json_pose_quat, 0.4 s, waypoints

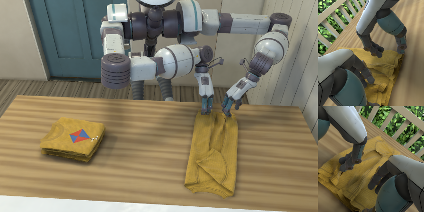R 520 192 54, 0 1 -100, 99 -14 0, 47, tips 21 24 153, 30 92 154, 6 91 155. L 560 315 57, 0 0 -100, -48 88 0, 48, tips 21 -24 153, 30 -92 155, 6 -92 155. Base. Camera 1558 -196 944, -77 12 -63, 15 99 0
{"right": {"position": [0.520, 0.192, 0.054], "rotation": [0.003, -0.757, -0.654, -0.005], "gripper": 0.047, "thumb": [0.021, 0.024, 0.153], "index": [0.030, 0.092, 0.154], "middle": [0.006, 0.091, 0.155]}, "left": {"position": [0.560, 0.315, 0.057], "rotation": [0.001, 0.249, -0.968, -0.002], "gripper": 0.048, "thumb": [0.021, -0.024, 0.153], "index": [0.030, -0.092, 0.155], "middle": [0.006, -0.092, 0.155]}, "base": [0.000, 0.000, 0.000]}

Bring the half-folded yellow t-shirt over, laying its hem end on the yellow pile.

{"right": {"position": [0.511, 0.196, 0.022], "rotation": [-0.026, -0.774, -0.633, -0.022], "thumb": [0.022, 0.025, 0.153], "index": [0.030, 0.092, 0.155], "middle": [0.006, 0.091, 0.154]}, "left": {"position": [0.555, 0.314, 0.023], "rotation": [-0.011, 0.292, -0.956, 0.031], "index": [0.030, -0.091, 0.155]}}
